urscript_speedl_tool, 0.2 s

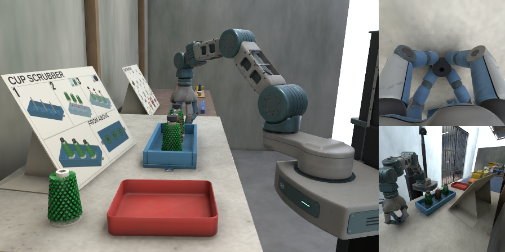R -17 308 1348, 0 100 0, 38 0 -92, 23, tips 0 -21 156, 21 0 157, 0 21 156, -22 0 156. Base. Camera 329, 1 23 97, 100 -2 0

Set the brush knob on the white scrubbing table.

speedl(in_tool([0.000, -0.001, 0.039, 0.00, 0.00, 0.00]), a=5)
rq_move(242)
set_thumb([0.000, 0.000, 0.000])
set_index([0.000, 0.000, 0.000])
set_middle([0.000, 0.000, 0.000])
set_ring([0.000, 0.000, 0.000])
set_base([0.000, 0.000, 0.00])
